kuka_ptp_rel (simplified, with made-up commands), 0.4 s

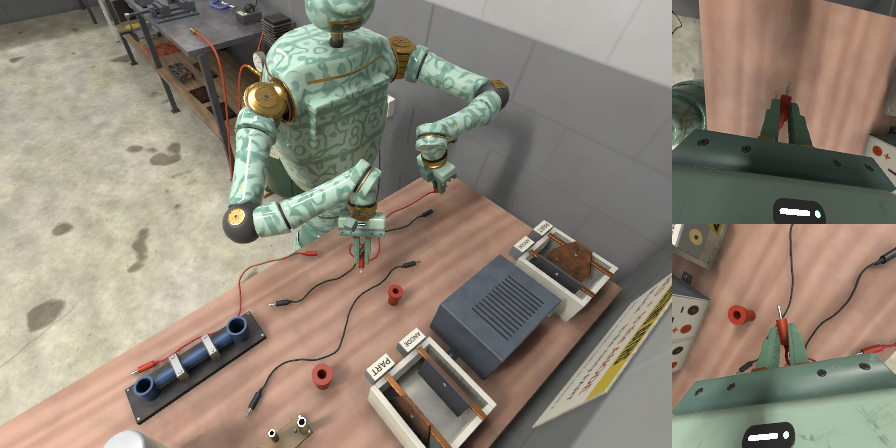R joints 63 44 -64 125 105 -143 -11, 439 -227 118, 34 -23 -91, -71 -70 -9, 13. L joints 86 26 -90 117 128 -140 47, 385 132 115, 12 33 -94, 99 -14 8, 13. Torso joints 400. Base. Camera 798 -599 842, -51 41 -76, 62 78 0

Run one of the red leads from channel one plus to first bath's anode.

R: PTP_REL {A1 -1.10, A2 -9.32, A3 0.50, A4 -1.68, A5 -5.33, A6 2.38, A7 -6.02}
R: GRIP(0.1)
L: PTP_REL {A1 -7.61, A2 4.21, A3 8.85, A4 0.15, A5 -13.43, A6 1.09, A7 -23.93}
L: GRIP(0.0)
SET_torso({t1 0.9})
